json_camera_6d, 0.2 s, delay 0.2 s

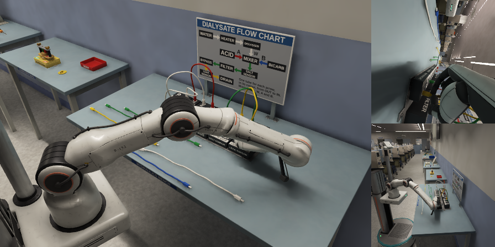R 265 55 1231, 17 -15 97, -98 -12 16, 0, tips 21 58 153, 29 75 156, 9 63 93, -14 60 83, -31 58 75. Base. Camera 836, -5 -82 -57
{"arm": {"position": [0.265, 0.055, 1.231], "rotation": [-0.093, 0.982, 0.164, -0.981, -0.118, 0.156], "gripper": 0.000, "thumb": [0.021, 0.058, 0.153], "index": [0.029, 0.075, 0.156], "middle": [0.009, 0.063, 0.093], "ring": [-0.014, 0.060, 0.083], "little": [-0.031, 0.058, 0.075]}, "base": [0.000, 0.000, 0.000]}

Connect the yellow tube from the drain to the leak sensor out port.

{"arm": {"position": [0.265, 0.052, 1.229], "rotation": [-0.090, 0.983, 0.160, -0.982, -0.114, 0.148], "gripper": 0.000, "thumb": [0.026, 0.071, 0.147], "index": [0.029, 0.059, 0.147], "middle": [0.009, 0.063, 0.093], "ring": [-0.014, 0.060, 0.082], "little": [-0.030, 0.058, 0.075]}, "base": [0.000, 0.000, 0.000]}
